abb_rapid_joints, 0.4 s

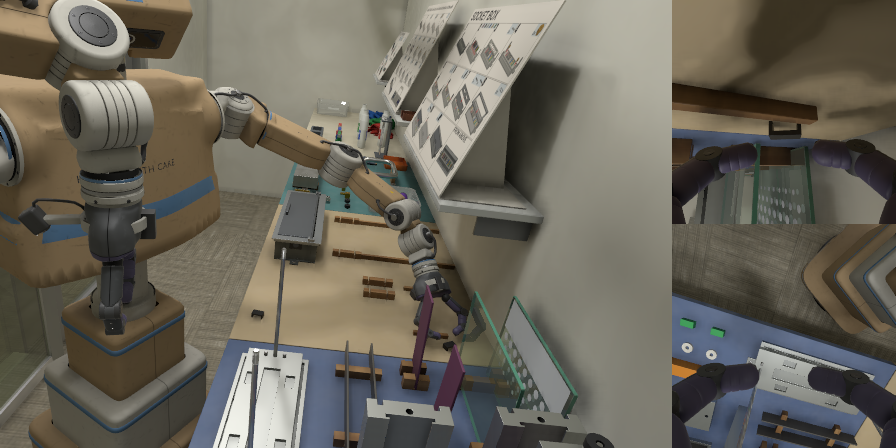R joints 142 30 -117 115 -73 38 35, 345 -238 281, 1 -1 -100, -71 70 -1, 33, tips 0 -25 130, 0 24 131. L joints 65 43 -84 49 -23 19 -25, 618 353 21, 63 -44 -64, 57 82 -1, 37, tips 0 27 130, 0 -26 131. Torso joints 473. Base. Camera 757 -517 627, -42 81 -40, 85 51 12
T_ROB_R: MoveAbsJ [141.9,30.2,-117.4,114.8,-72.9,38.1,34.6], vmax, fine, tool0;
T_ROB_R: g_MoveTo 32.7;
T_ROB_R: Set_thumb [0.0,-25.1,130.5];
T_ROB_R: Set_index [0.0,24.1,130.8];
T_ROB_L: MoveAbsJ [64.6,43.0,-84.3,49.4,-23.2,18.6,-25.4], vmax, fine, tool0;
T_ROB_L: g_MoveTo 36.6;
T_ROB_L: Set_thumb [0.0,27.2,129.9];
T_ROB_L: Set_index [0.0,-26.0,130.6];
Set_torso [473.4];
Set_base [0.0,0.0,0.0];

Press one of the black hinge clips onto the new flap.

T_ROB_R: MoveAbsJ [141.9,30.2,-117.4,114.9,-72.9,38.1,34.7], vmax, fine, tool0;
T_ROB_R: Set_thumb [0.0,-24.8,130.6];
T_ROB_R: Set_index [0.0,23.7,130.8];
T_ROB_L: MoveAbsJ [64.9,36.3,-85.9,38.4,-22.2,22.7,-26.3], vmax, fine, tool0;
T_ROB_L: g_MoveTo 36.7;
T_ROB_L: Set_thumb [0.0,27.3,129.9];
T_ROB_L: Set_index [0.0,-26.1,130.2];
Set_base [0.1,-0.1,0.0];
